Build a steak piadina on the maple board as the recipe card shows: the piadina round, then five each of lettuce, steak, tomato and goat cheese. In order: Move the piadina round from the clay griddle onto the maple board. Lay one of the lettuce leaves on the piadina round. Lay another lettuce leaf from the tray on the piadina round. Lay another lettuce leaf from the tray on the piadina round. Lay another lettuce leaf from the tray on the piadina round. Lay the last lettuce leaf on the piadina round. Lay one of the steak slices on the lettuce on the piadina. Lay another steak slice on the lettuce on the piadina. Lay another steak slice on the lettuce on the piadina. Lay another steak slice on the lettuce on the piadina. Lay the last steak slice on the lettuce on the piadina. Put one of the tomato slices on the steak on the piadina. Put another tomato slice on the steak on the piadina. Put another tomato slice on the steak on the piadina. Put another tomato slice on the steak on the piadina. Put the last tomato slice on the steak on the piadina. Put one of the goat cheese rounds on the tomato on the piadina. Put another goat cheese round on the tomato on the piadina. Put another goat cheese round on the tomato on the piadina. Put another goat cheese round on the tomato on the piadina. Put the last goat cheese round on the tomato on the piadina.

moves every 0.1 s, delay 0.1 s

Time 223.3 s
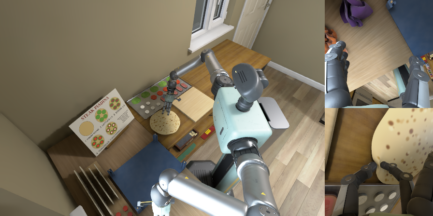C550 R515798493488590458475456414005t500488645i523599632m500510647r477599632e585689533 L499730294499600500498500600126t500576645i523426647m500426647r477426647e565634264

R501498500t500505500m500493499
R501498500t500506500m500493499
Rt500507499m500496498
Rt500506497i500503497m500491496r500503497
Rt500510495i500501499m500484493r500501499
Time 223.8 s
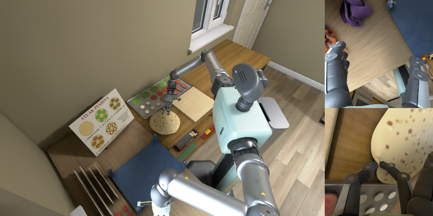C550 R515797493488590458475456414001t500490646i523599632m500509648r477599632e586689533 L499730294499600500498500600126t500576645i523426647m500426647r477426647e565634264

Rt500513493i500497502m500478489r500497502
Ri500495504m500478489r500495504
R501498499t500514494i500495504r500495504
R500492498i500497502r500497502
R500485496i500498502r500498502
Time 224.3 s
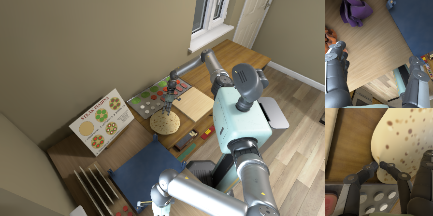C550 R515797493488590458475456414000t500490646i523592638m500508648r477592638e586689533 L499731294499600500498500600126t500576645i523426647m500426647r477426647e565634264

R500478493i500498501r500498501
R498472491i500498501r500498501
R498466489
R498462487
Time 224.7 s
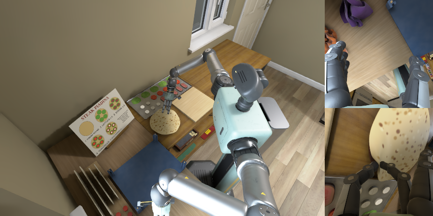C550 R514788490487590458475456414000t500490646i523587641m500508648r477587641e589689533 L499730294499600500498500600126t500576645i523426647m500426647r477426647e565634264

R503460487500502500500
R509462490500506500500
R520475500500510499500
R530490510500513499500
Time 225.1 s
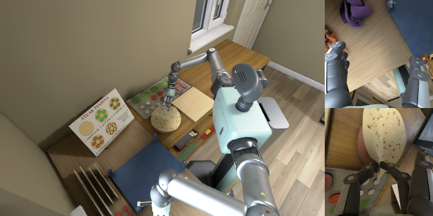C550 R515771485485590459471456415000t500490646i523584643m500508648r477584643e596689533 L499731294499600500498500600126t500576645i523426647m500426647r477426647e565634264

R534497515500515500500
R534499516499515500500
R534500516499515500500
R534500515500515500500e549506481
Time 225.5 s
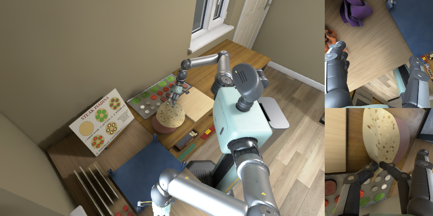C550 R528769491477590462453456423000t500490646i523584643m500508648r477584643e617692530 L499730294499600500498500600126t500576645i523426647m500426647r477426647e565634264

R534500515500515499500e547508478
R534499516500515499500
R537500517500515500500
R539501518500513500500e542491470
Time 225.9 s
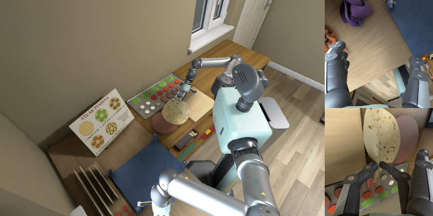C550 R543769498469590469437456436000t500490646i523584643m500508648r477584643e638694520 L499731294499600500498500600126t500576645i523426647m500426647r477426647e565635264

R540501519500510500500e537482471
R539501519500508500500e532486471
R532501515500506500500
R523500511500504500500
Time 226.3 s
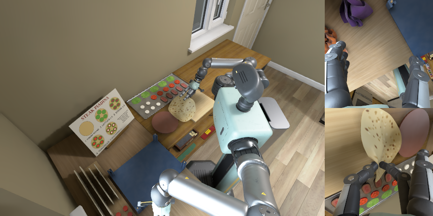C550 R560769507464590474427456448000t500490646i523584643m500508648r477584643e655690506 L499731294499600500498500600126t500576645i523426647m500426647r477426647e564634264

R518501508500503499500e507470493
R517501508500503499500e497440499
R522504510500503500500e489427499
R529508514500503501500e485436498
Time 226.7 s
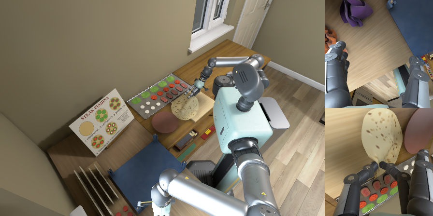C550 R569770511464590476424457452000t500490646i523584643m500508648r477584643e658676502 L499731294499600500498500600126t500576645i523426647m500426647r477426647e564634264

R534514517501503501500e484455499
R533522517501502500500e481473507
R531528515500501500500e479486514
R529530514e479495518
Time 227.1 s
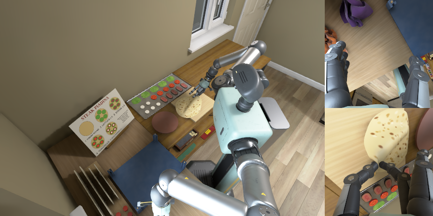C550 R582776518463590478422457455000t500490646i523584643m500508648r477584643e651655503 L499731294499600500498500600126t500576645i523426647m500426647r477426647e564634264

R525528513e481502518
R520525510e486507515
R515521506e493511510
R510515503
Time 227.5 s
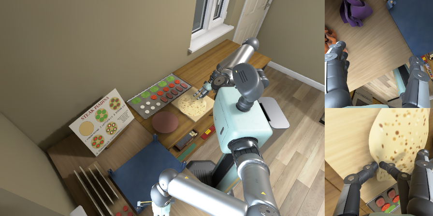C550 R592789524462590478422456455000t500490646i523584643m500508648r477584643e643655511 L499731294499600500498500600126t500576645i523426647m500426647r477426647e564634264

R507511502
hold
hold
hold
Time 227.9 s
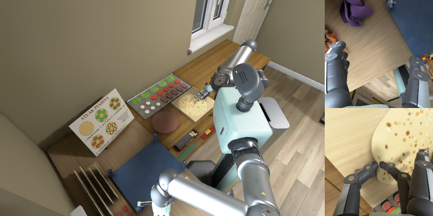C550 R595794525462590478422456455000t500490646i523584643m500508648r477584643e642659513 L499730294499600500498500600126t500576645i523426647m500426647r477426647e564634264

R502499504500498500500
R503499510500495500500
R505500515500493500500
R505500517500493500500
